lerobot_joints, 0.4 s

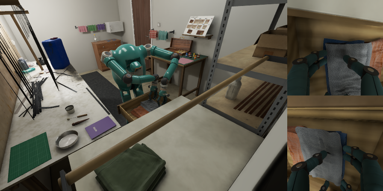R joints 74 1 -82 77 -123 98 167, 346 85 767, 15 -27 -95, -24 92 -30, 39, tips 0 -29 146, 12 27 147, -12 27 147. L joints 80 48 -97 94 -103 43 -15, 475 110 767, 16 -25 -96, 11 -96 27, 39, tips 0 29 146, 12 -27 147, -12 -27 147. Torso joints 486. Base. Camera 1324 -499 1554, -75 37 -54, 47 88 -5
{"right_j1.pos": 74.0, "right_j2.pos": 0.5, "right_j3.pos": -81.9, "right_j4.pos": 77.3, "right_j5.pos": -123.4, "right_j6.pos": 97.6, "right_j7.pos": 167.3, "right_grip.pos": 31, "right_thumb_x.pos": 0.0, "right_thumb_y.pos": -28.7, "right_thumb_z.pos": 145.5, "right_index_x.pos": 11.5, "right_index_y.pos": 27.2, "right_index_z.pos": 146.7, "right_middle_x.pos": -11.5, "right_middle_y.pos": 27.1, "right_middle_z.pos": 146.5, "left_j1.pos": 79.6, "left_j2.pos": 48.0, "left_j3.pos": -97.2, "left_j4.pos": 94.1, "left_j5.pos": -102.7, "left_j6.pos": 42.9, "left_j7.pos": -14.7, "left_grip.pos": 31, "left_thumb_x.pos": 0.0, "left_thumb_y.pos": 28.6, "left_thumb_z.pos": 145.9, "left_index_x.pos": 11.5, "left_index_y.pos": -27.4, "left_index_z.pos": 146.6, "left_middle_x.pos": -11.5, "left_middle_y.pos": -27.5, "left_middle_z.pos": 146.6, "t1.pos": 485.8, "forward.pos": 0.0, "left.pos": 0.0, "turn_left.pos": 0.0}

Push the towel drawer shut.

{"right_j1.pos": 74.3, "right_j2.pos": 1.6, "right_j3.pos": -79.9, "right_j4.pos": 79.5, "right_j5.pos": -122.8, "right_j6.pos": 96.9, "right_j7.pos": 167.5, "right_grip.pos": 34, "right_thumb_x.pos": 0.0, "right_thumb_y.pos": -30.2, "right_thumb_z.pos": 145.4, "right_index_x.pos": 11.5, "right_index_y.pos": 28.9, "right_index_z.pos": 146.6, "right_middle_x.pos": -11.5, "right_middle_y.pos": 29.0, "right_middle_z.pos": 146.5, "left_j1.pos": 81.7, "left_j2.pos": 48.6, "left_j3.pos": -97.7, "left_j4.pos": 95.6, "left_j5.pos": -102.4, "left_j6.pos": 46.4, "left_j7.pos": -13.4, "left_grip.pos": 34, "left_thumb_x.pos": 0.0, "left_thumb_y.pos": 30.3, "left_thumb_z.pos": 145.9, "left_index_x.pos": 11.5, "left_index_y.pos": -29.1, "left_index_z.pos": 146.6, "left_middle_x.pos": -11.5, "left_middle_y.pos": -29.5, "left_middle_z.pos": 146.6, "t1.pos": 485.8, "forward.pos": 0.1, "left.pos": -0.2, "turn_left.pos": 0.0}
